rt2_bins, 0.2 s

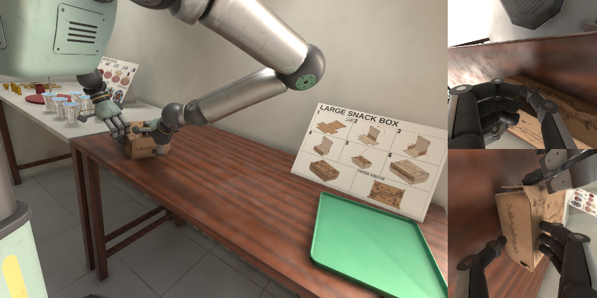R 430 -60 66, 52 57 -64, 44 46 77, 55, tips 0 -36 145, 23 36 146, 0 36 146, -23 36 147. L 391 40 62, -1 -47 -88, 57 72 -39, 0, tips 0 1 146, 23 -11 108, 0 -11 108, -23 -11 108. Base. Camera -305 -440 400, 91 14 -38, 20 -97 13

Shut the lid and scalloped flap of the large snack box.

0 128 128 128 128 128 128 146 128 128 128 128 128 128 128 127 128 128 127 128 130 126 128 128 128 128 255 128 128 128 128 128 128 128 128 128 128 128 128 128 128 128
